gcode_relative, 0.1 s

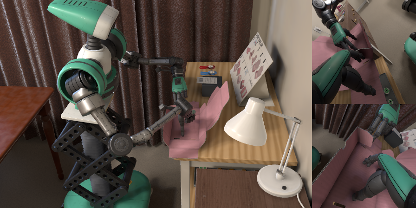R 449 -17 815, 1 2 -100, 2 100 2, 90, tips 15 -8 124, 23 97 126, 6 98 124, -10 41 65, -22 40 59. L 405 163 843, 9 -4 -100, -11 99 -5, 89, tips 15 5 125, 24 -100 125, 6 -99 126, -10 -40 66, -22 -39 60. Base. Camera 560 -1391 1798, -15 84 -52, 99 14 -5

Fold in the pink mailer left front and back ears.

T1 G91 G1 X0.0 Y0.0 Z0.0 A0.0 B0.0 C0.0 S86.6
T2 G91 G1 X-3.4 Y12.6 Z0.7 A-0.2 B0.2 C0.3 S89.5
